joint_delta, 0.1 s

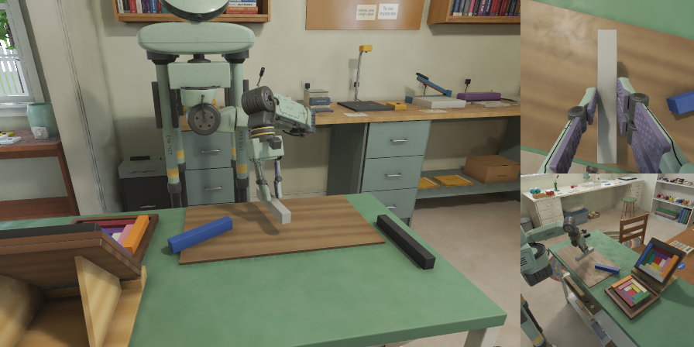R joints -96 82 70 139 98 96 -53, 580 175 96, 36 9 -93, 23 -97 0, 24. Torso joints 618. Camera 1313 30 450, -92 14 -37, 16 99 -1

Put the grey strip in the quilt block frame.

R519508487497483501508494
